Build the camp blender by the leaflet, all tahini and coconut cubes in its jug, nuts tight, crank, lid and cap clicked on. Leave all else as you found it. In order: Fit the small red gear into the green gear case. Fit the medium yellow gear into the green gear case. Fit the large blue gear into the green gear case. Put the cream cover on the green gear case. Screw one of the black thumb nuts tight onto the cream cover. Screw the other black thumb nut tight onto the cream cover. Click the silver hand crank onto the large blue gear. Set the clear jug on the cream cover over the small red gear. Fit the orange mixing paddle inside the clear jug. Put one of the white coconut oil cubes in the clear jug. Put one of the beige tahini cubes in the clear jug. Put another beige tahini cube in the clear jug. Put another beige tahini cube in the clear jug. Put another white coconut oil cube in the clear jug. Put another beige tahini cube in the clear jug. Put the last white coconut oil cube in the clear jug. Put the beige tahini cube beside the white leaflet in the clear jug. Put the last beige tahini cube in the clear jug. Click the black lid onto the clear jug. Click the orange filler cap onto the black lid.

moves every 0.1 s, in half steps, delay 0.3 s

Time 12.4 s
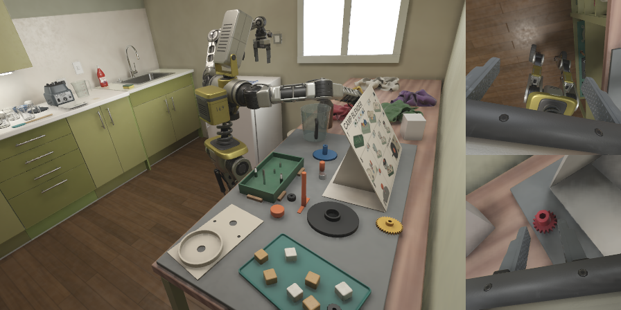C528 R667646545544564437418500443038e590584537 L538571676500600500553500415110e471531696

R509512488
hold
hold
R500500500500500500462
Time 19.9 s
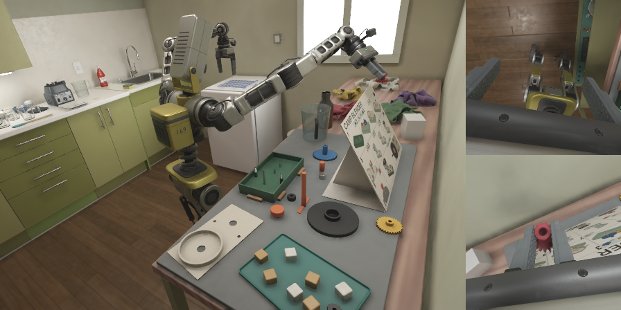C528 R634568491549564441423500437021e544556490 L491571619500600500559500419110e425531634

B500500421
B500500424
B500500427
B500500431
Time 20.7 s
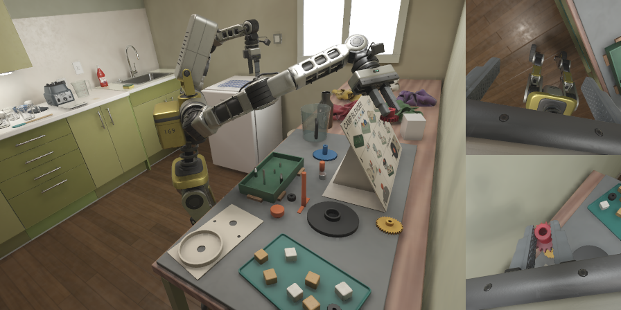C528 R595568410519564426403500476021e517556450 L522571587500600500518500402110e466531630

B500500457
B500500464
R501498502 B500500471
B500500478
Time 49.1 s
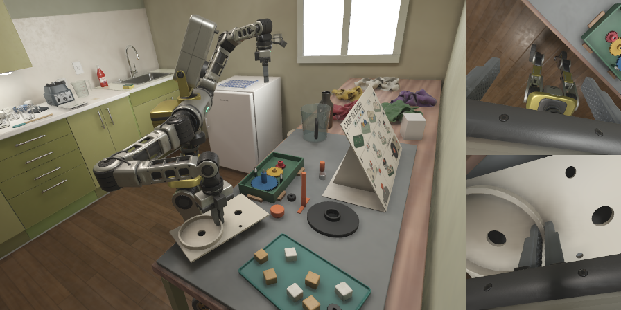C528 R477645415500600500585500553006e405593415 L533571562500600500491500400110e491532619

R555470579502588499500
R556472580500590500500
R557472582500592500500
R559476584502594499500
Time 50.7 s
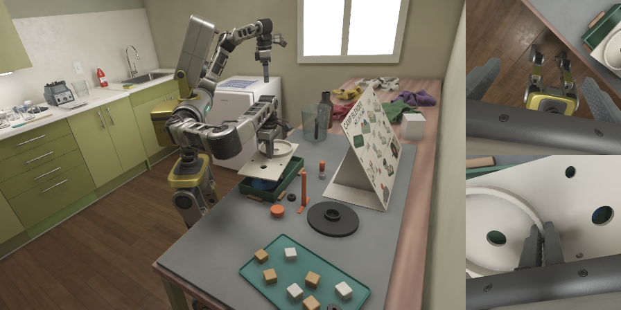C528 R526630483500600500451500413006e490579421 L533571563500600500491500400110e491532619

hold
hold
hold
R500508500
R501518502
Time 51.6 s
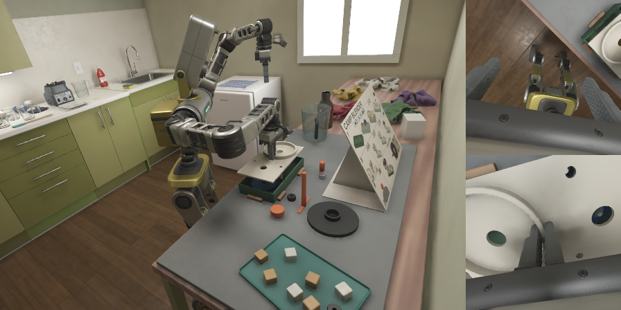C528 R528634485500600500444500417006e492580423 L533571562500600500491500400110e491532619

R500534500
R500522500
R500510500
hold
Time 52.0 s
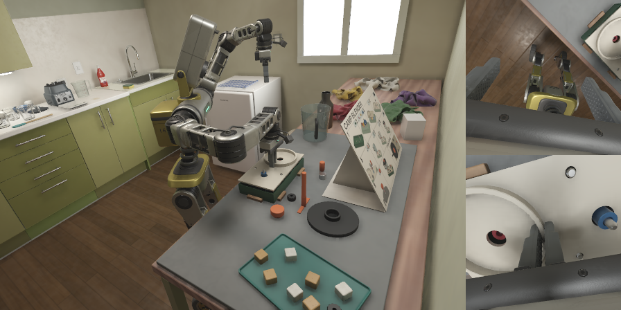C528 R527643485500600500444500417006e492585423 L533571562500600500491500400110e491532619

R500500500499500498500
hold
hold
R500502500500500500518
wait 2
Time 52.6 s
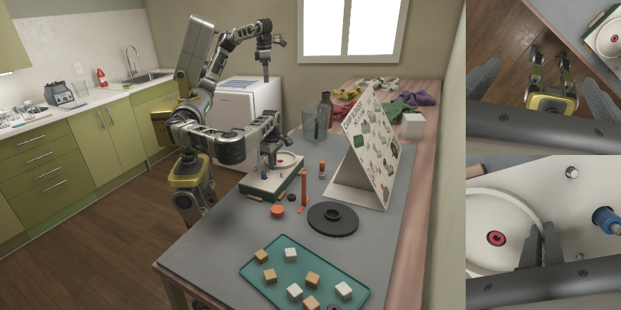C528 R528645485500600500444500417006e492585423 L533571562500600500491500400110e491532619

hold
R500498500
R500488500
R500472500500498500500
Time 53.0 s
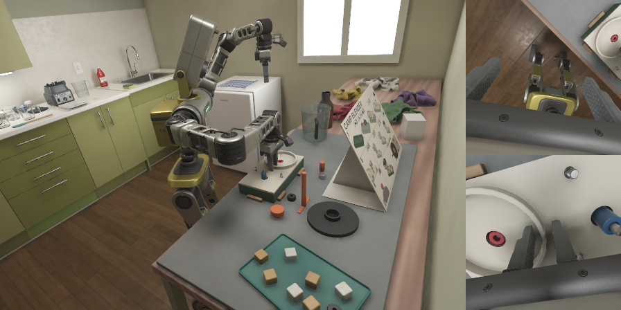C528 R528645485500600500444500417024e492585423 L533571562500600500491500400110e491532619

R502456493500484500500
R505450484500466500500
R510462470500436500500e482484486
R516476458500410500525e475488481
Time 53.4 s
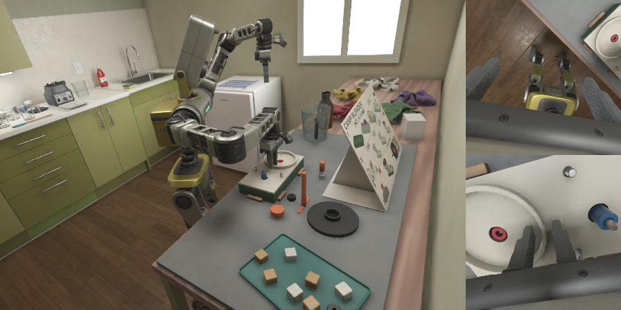C528 R528639485500600500448500415024e492583422 L533571562500600500491500400110e491532619

R518488451500396500500
R517496449500388500500
R518500448500384500500
R518504448500384500500
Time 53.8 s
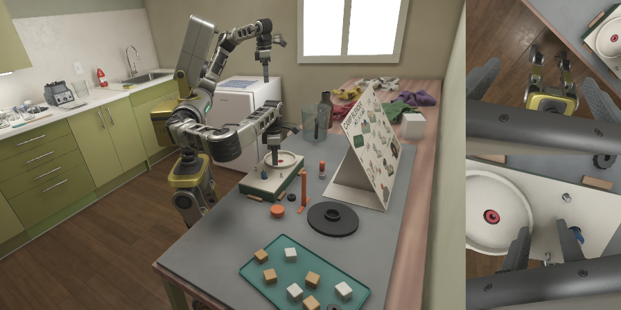C528 R530633478500600500495500400048e489581420 L533571562500600500491500400110e491532619

R518506448499384498500
R517510447499384498500e480504487
R517512449500384500500e480504487
R517516449500384500500e487504493
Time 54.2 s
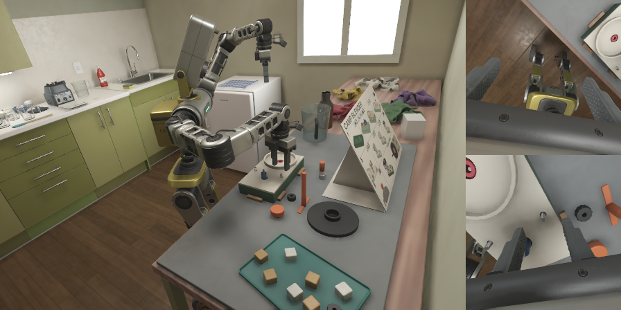C528 R534634467500600500572500431049e484583416 L533571562500600500491500400110e491532619

R518522451500388500500
R516528455500398500500
R511540464500422500500
R507548477499450498500
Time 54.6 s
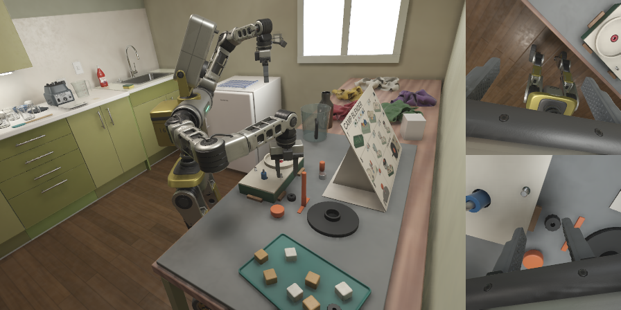C528 R538637456500600500600500509049e480585413 L533571562500600500491500400110e491532619

R504546489499474498500
R500534497
R500518500
hold
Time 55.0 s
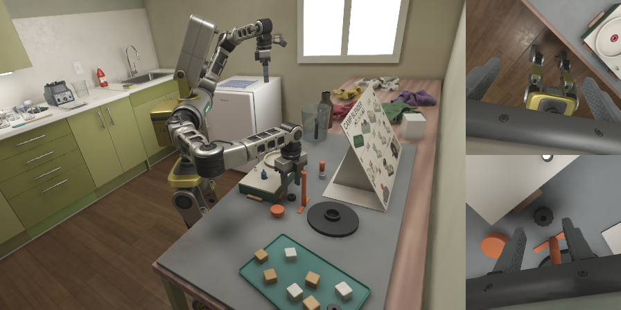C528 R540646449500600500583500556049e478588412 L533571562500600500491500400110e491532619

hold
hold
R498508501
R498518501
R498528501
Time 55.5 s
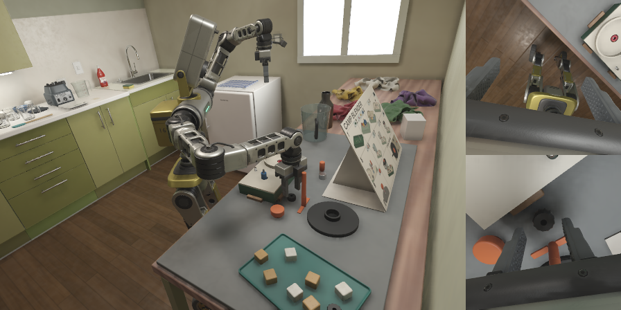C528 R540649449500600500582500558049e478589412 L533571562500600500491500400110e491532619

R500532500
R500528500
R500520500
hold
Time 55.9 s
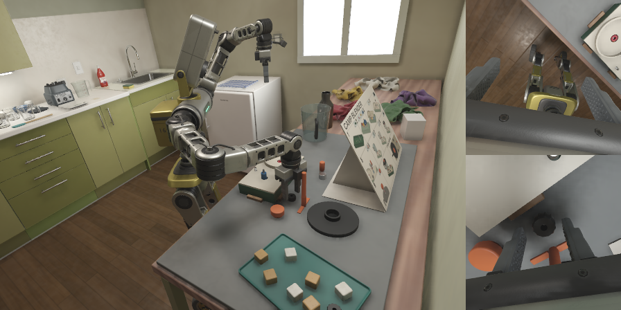C528 R540653449500600500582500558049e478591412 L533571562500600500491500400110e491532619

hold
R500500500500500500460
R500500500500500500460
R500500500500500500465
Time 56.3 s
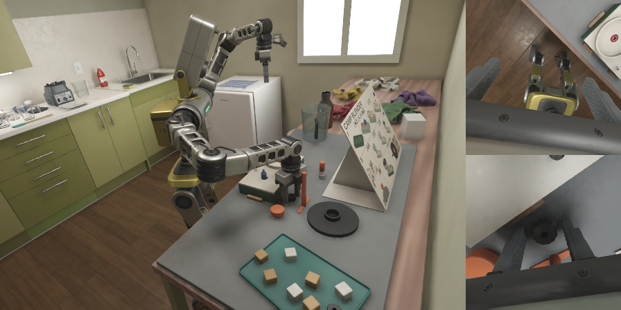C528 R540657449500600500582500558049e478592413 L533571562500600500491500400110e491532619

hold
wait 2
R500486500
R500470500
R500448500
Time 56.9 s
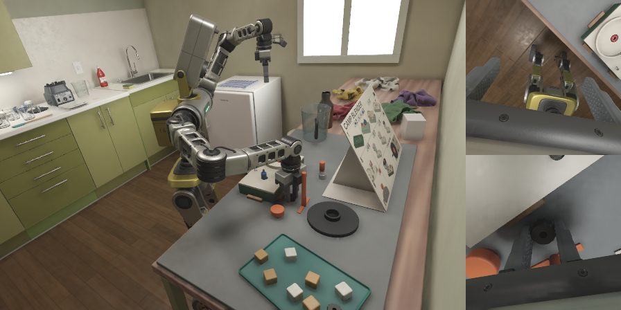C528 R540657449500600500582500558030e478592413 L533571562500600500491500400110e491532619

R498432501500498500500
R497424512500484500500
R494426525500468500500e510468507
R489436541500444503500
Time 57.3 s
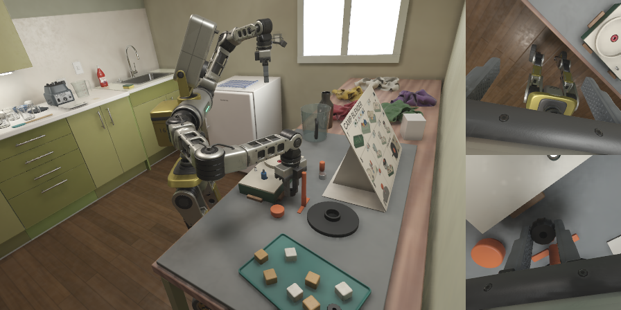C528 R540647449501600500581499558030e477589412 L533571562500600500491500400110e491532619

R484446555500426503500
R482458562500418500500
R484468558500422500500
R487480545500440500500
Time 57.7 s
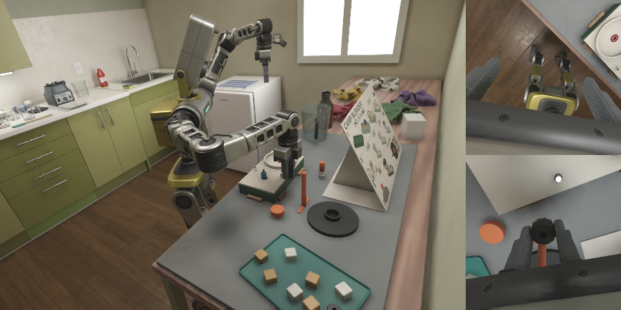C528 R537632457500600500553500585030e480584414 L533571562500600500491500400110e491532619

R492490529500460500500
R495496514501480502500
R498498504501494502500
hold
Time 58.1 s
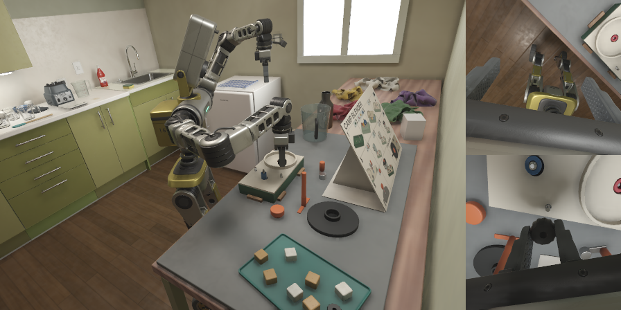C528 R535628467500600499513501599030e484582416 L533571562500600500491500400110e491532619

hold
R498502501
R497504502
R497512502
R497522502
R498538501
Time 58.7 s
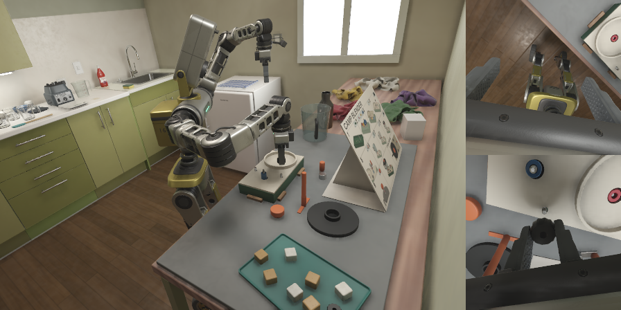C528 R534627468500600500507500600030e484582417 L533571562500600500491500400110e491532619

R500550500
R499552498
R500544500
R500532500e500506500
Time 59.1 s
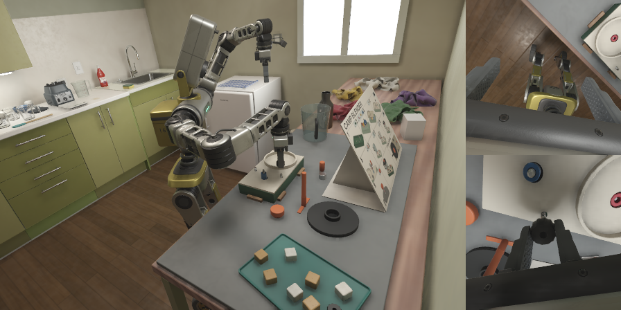C528 R533632468499600500507500600030e484584416 L533571562500600500491500400110e491532619

R498522501e500502500
R498514501e500502500
R497504500500500500500
R497500500
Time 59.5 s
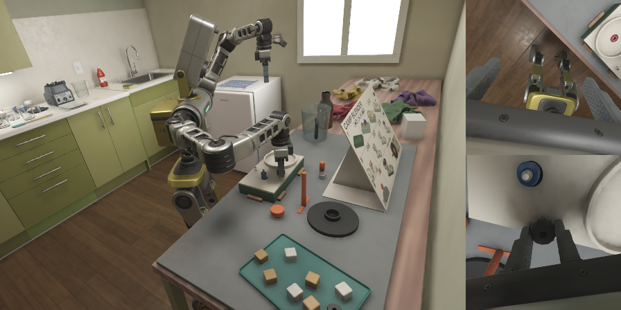C528 R533642468500600500507500600030e484587416 L533571562500600500491500400110e491531619

hold
R497500500500508500500
R498500501500546500500
R498500501500588500500
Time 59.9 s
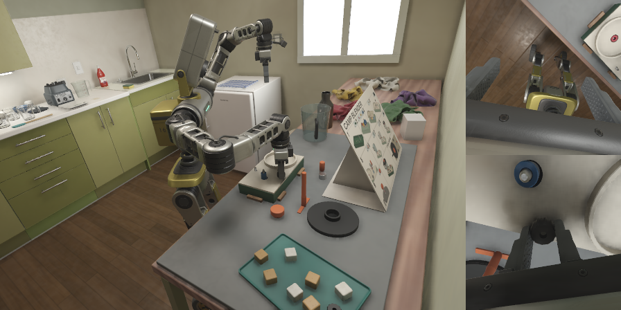C528 R534643468500600500507500600030e484587416 L533571562500600500491500400110e491531619

R498500501500608500500
R498500501500612500500e500496500 Le500502500
R500500503500614500500
R501500502500614500500
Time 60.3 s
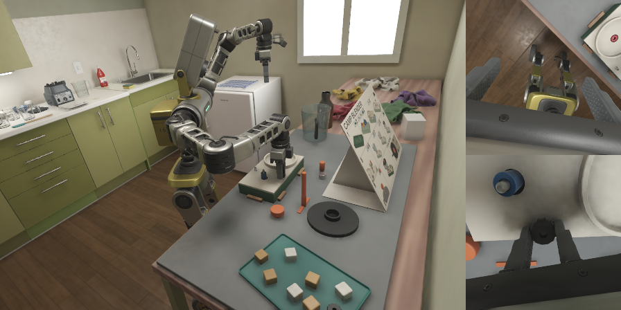C528 R534643468500600500549500587030e484588416 L533571562500600500491500400110e491531619

R501500502502612499500
R502500503500612500500
R502500503500612500500e501494502
R504500502502612499500
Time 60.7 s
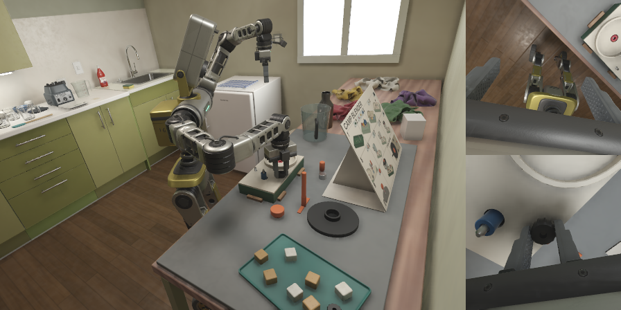C528 R533643468500600500598500522030e484588416 L533571562500600500491500400110e491531619

R504500502500614500500
R506500501499614498500
R504500499500612497500
R504500499499612498500e501498502
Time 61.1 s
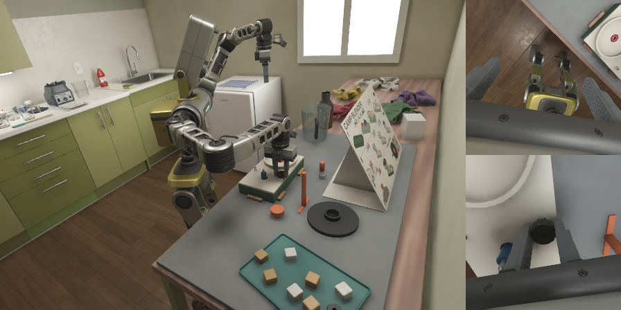C528 R533643468499600500582500442030e484587416 L533571562500600500491500400110e491532619

R506500498500614500500
R506500498499614498500
R505500496499612498500e501498502
R505500496499612498500
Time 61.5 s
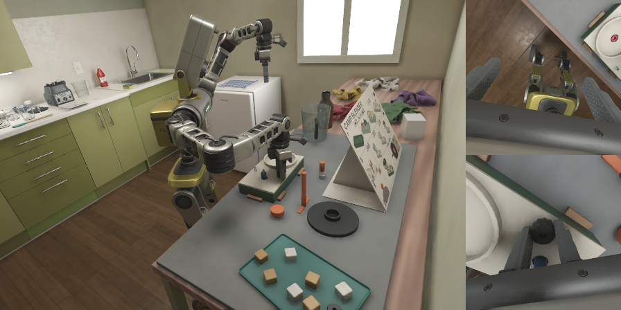C528 R533643468499600500512500401030e484588416 L533571562500600500491500400110e491532619

R505500496499614498500
R504500495499614498500e501498502
R502500496498612501500
R502500496498612501500
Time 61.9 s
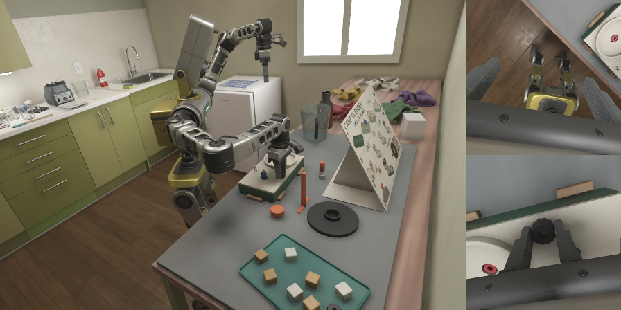C528 R533643468500600500434500425030e484587416 L533571563500600500491500400110e491531619

R501500494500614500500e498494501
R501500494498606501500
R499500496498566501500
R499500496500524500500
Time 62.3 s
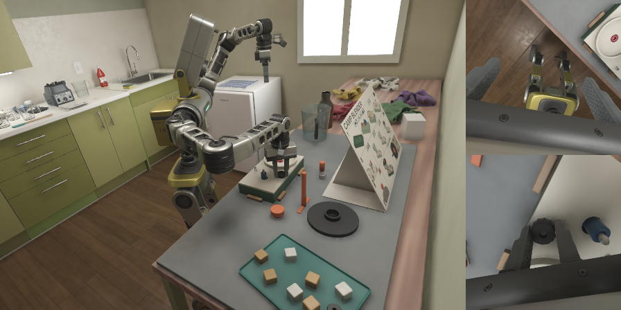C528 R533643469500600501400500509030e484587416 L533571563500600500491500400110e491531619

hold
hold
R499500496498500501513
hold
